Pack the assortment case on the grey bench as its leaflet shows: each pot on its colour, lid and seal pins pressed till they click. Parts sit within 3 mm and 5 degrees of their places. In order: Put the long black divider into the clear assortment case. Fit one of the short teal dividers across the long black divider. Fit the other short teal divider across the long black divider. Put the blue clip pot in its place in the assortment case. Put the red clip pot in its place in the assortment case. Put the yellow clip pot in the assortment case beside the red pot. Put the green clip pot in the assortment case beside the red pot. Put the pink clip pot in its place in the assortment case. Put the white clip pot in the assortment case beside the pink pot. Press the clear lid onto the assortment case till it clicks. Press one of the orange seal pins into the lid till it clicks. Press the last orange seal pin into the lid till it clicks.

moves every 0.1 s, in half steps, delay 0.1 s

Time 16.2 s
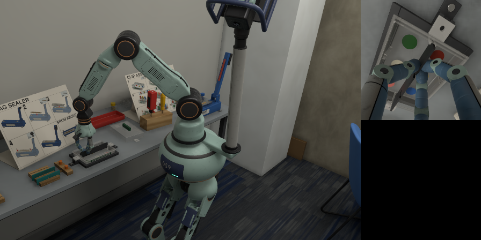C525 R403715606503600501426501567000t500491646i506505645m495505646e451582600

R500510500
R500510500
R500508500
hold
hold
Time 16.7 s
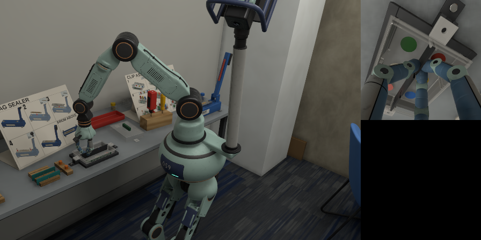C525 R403718606503600501426502567000t500491646i506505645m495505646e450583600

Rt500515492i484490489m515488488
R500502500t500507496i492495495m507494495
Rt500499500i501500500m499500500
R500500500t500498500i502501500m498501500
R500494500t500496500i504502500m497502500
R500476500t500489499i510505500m488506499
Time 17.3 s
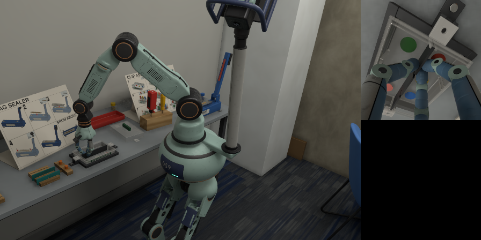C525 R403718606502600501426501567006t500488647i509506646m493506646e450583600

R498460500t500487500i511505501m485507500
R494458492t500492500m489505500
R484466480m495502501
R466480456500498502500i502501500
R446492435
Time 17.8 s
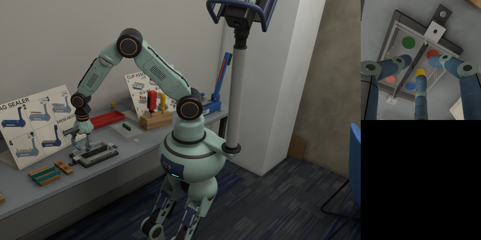C525 R399708601502600500425501567030t500477647i519511647m480512646e454580597

R430500417
R424504407
R421506404
R421506404500500502500
R423506404
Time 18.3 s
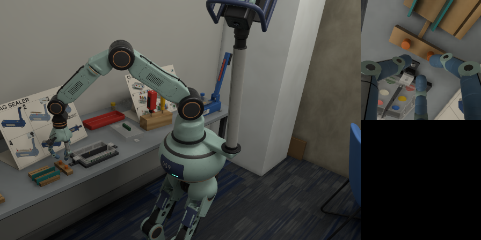C525 R379709576502600501425501566031t500477647i520511646m480512647e445593586

R426506409499500504500
R435506422
R451508440
R468512463
R484514482
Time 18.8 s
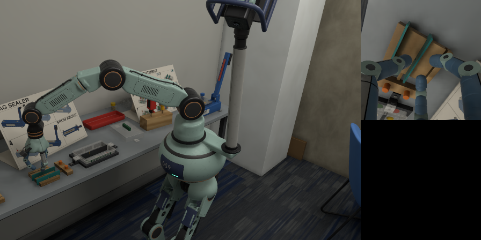C525 R364711557501600501425500566031t500477647i520511646m480512647e439611578

R495510495
hold
R500500500
hold
Rt500505500i496498500m504497500
R500510500498498500500
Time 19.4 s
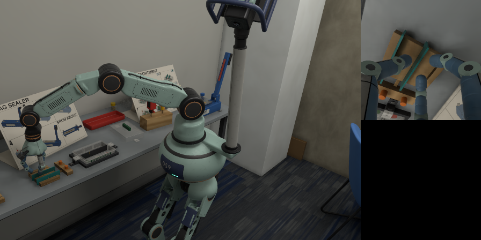C525 R363712556500600501425500566029t500478647i519511646m481512647e438612578

R502518500t500505500i496498500m504497500
R501520502t500505500i496498500m505497500
R500518500500500502500t500505500i496498500m505497500
Rt500505500i496498500m505497500
R500504500t500505500i496497500m505497500
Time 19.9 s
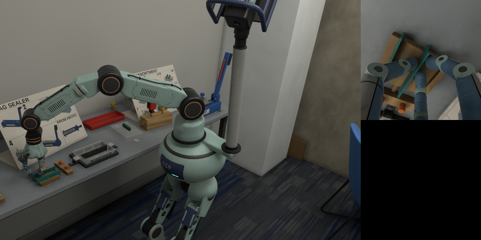C525 R363717556499600500425500566013t500486647i513508647m488507647e437614578

Rt500505500i496497500m505497500
Rt500505500i496497500m505497500
Rt500500499i495497500m501499500
Rt500499499i495497499m500500499
Ri494496499
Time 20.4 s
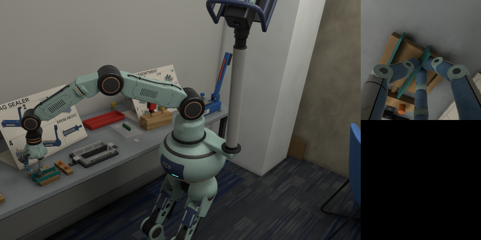C525 R363717557499600500425500566005t500488647i508505647m491506647e437614578

Rt500506498i496497497m507496497
Rt500513494i490494493m514492492
Rt500517491i485490488m520488487
Rt500516491i483489487
hold
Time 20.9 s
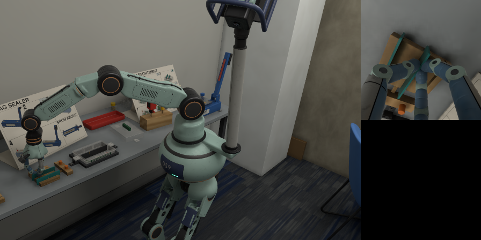C525 R363717557499600500425500566000t500490646i506504646m495504646e437614578

R500496500t500515492
R500482500
R501466502500498500500
R512464511500490500500
R523470522502478500500
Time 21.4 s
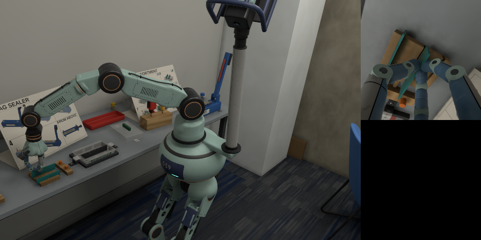C525 R364711557499600500423500563000t500490646i506504646m495504646e439609578

R540480539502464500500
R553486552502450500500
R561490561502442500500
R563492563502440500500
R563490563502440500500
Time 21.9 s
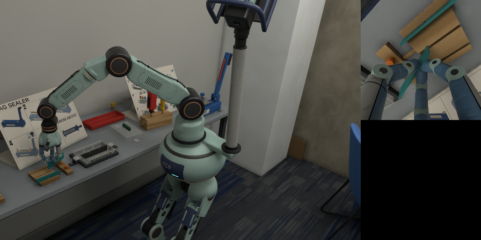C525 R378708572498600500403498522000t500490646i506504646m495504646e447592584

R564490564504436499500
R564492566504436499500
R561494563504438499500
R563494563504438499500
R563494563504438499500
